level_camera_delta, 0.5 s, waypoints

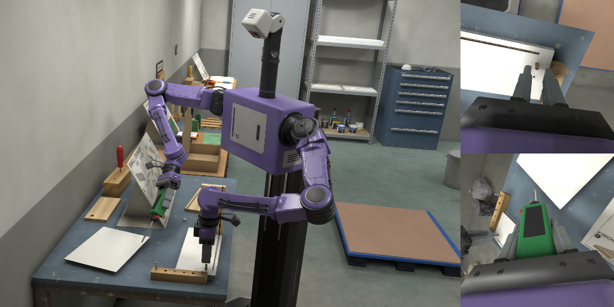R -200 744 1489, -14 74 -66, -59 47 66, 46. L -21 809 1268, 0 100 0, -5 0 -100, 22. Base. Camera 878, 2 33 94, 100 -7 0

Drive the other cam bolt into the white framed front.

R479384417532544448490 L500500500500500500500 B500500500
